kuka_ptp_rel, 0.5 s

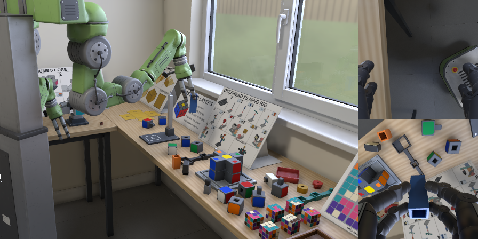R joints 8 -5 87 49 93 163 55, 532 -312 287, 17 -23 -96, 81 59 0, 19, tips 18 -18 147, 18 17 146, -18 21 147, -18 -20 147. L joints 38 -27 11 130 148 129 159, 314 306 44, 29 -7 -96, -49 -87 -8, 126, tips 18 74 147, 18 -74 147, -18 -74 147, -18 74 147. Torso joints 668. Base. Camera -747 -1162 680, 78 55 -31, 58 -81 3

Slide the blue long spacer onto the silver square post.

R: PTP_REL {A1 -12.16, A2 15.54, A3 -10.37, A4 -4.26, A5 0.83, A6 -1.84, A7 1.77}
R: SET_middle({middle_x 0.0, middle_y -2.1, middle_z -1.0})
R: SET_ring({ring_x 0.0, ring_y 1.1, ring_z -1.0})
